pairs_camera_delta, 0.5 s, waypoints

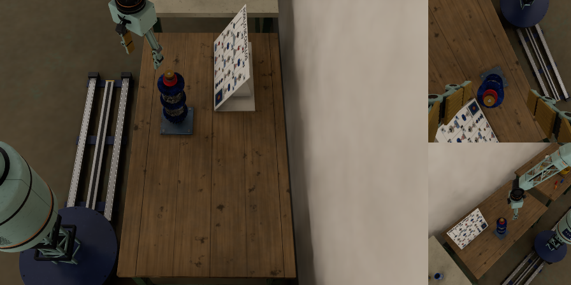R -246 -306 1493, 1 47 88, -83 -49 27, 110. Base. Camera 1712, -1 -47 -88

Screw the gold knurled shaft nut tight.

done
